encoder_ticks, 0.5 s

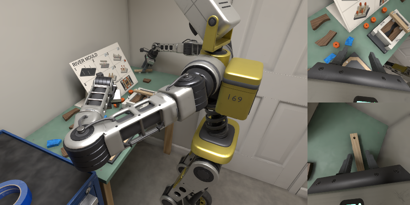R joints 69 46 -73 34 -86 51 -60, 636 -486 35, 51 8 -86, 58 -76 27, 40. L joints 72 66 -79 126 -105 54 10, 427 156 135, 38 -45 -81, -77 -64 0, 65. Torso joints 454. Base. Camera -71 671 614, 39 -74 -55, -88 -48 2
2830,2566,1222,2437,1073,2624,1364,40,2867,2801,1149,3477,851,2663,2166,65,454,0,0,2048

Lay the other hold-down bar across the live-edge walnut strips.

2818,2548,1229,2405,1082,2613,1341,37,2867,2801,1149,3477,851,2663,2166,65,454,0,0,2048
